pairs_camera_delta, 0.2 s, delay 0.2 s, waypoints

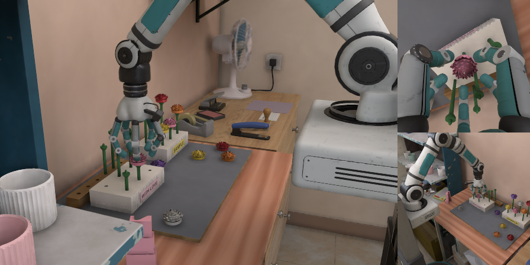R -159 47 1042, -1 95 32, -97 -8 22, 58, tips 0 -37 146, 35 -11 146, 22 30 146, -22 30 146, -35 -12 146. Base. Camera 521, 1 -95 -32

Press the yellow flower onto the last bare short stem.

position x=+23 y=-61 z=+18 grip=+1 thumb thumb_x=+0 thumb_y=-1 thumb_z=+0 index index_x=+1 index_y=+0 index_z=+0 middle middle_x=+1 middle_y=+1 middle_z=+0 ring ring_x=+0 ring_y=+0 ring_z=+0 little little_x=-1 little_y=+0 little_z=+0 | base forward=+0 left=-1 turn_left=+0.0
